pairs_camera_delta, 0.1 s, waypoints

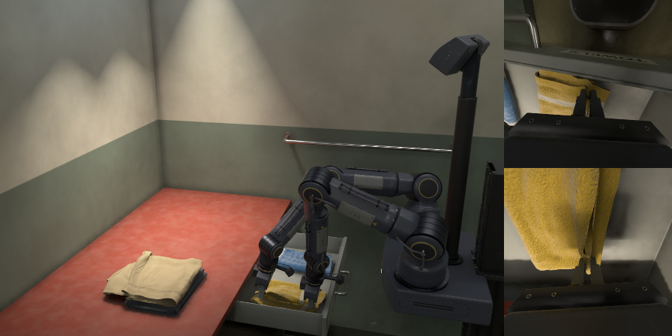R 36 466 1831, -14 86 49, -29 43 -85, 8. L 211 485 1760, -1 82 57, -28 54 -79, 7. Base. Camera 1768, -2 -95 -32

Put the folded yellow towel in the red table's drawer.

R: position x=-1 y=+0 z=-2 grip=+10 | L: position x=+0 y=+0 z=-2 rotation rx=-0.7 ry=+0.0 rz=+0.0 grip=+11 | base forward=+0 left=+0 turn_left=+0.0
